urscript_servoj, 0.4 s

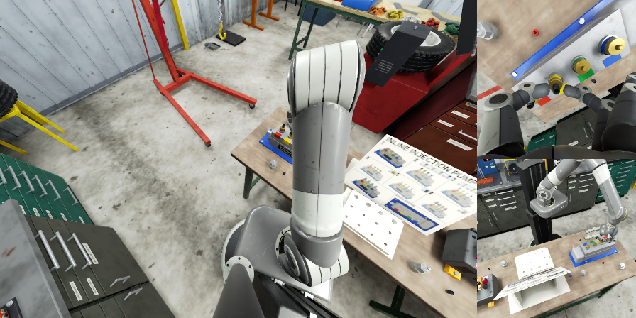R joints -37 36 -35 100 6 63 125, 595 99 160, -4 -2 -100, -86 -51 4, 23, tips 0 -24 158, 30 124 157, 0 22 160, -30 124 157. Torso joints 818. Base. Camera 2 180 820, 46 17 -87, 35 -94 0
servoj([-0.6494, 0.6215, -0.6047, 1.7468, 0.0987, 1.1061, 2.1828])
rq_move(217)
set_thumb([0.000, -0.024, 0.158])
set_index([0.030, 0.124, 0.157])
set_middle([0.000, 0.022, 0.160])
set_ring([-0.030, 0.124, 0.157])
set_torso([0.818])
set_base([0.000, 0.000, 0.0000])

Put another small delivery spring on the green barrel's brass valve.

servoj([-0.6551, 0.6075, -0.6122, 1.7407, 0.0820, 1.1286, 2.1827])
rq_move(216)
set_index([0.030, 0.124, 0.158])
set_ring([-0.030, 0.125, 0.157])
set_base([0.000, 0.000, 0.0001])
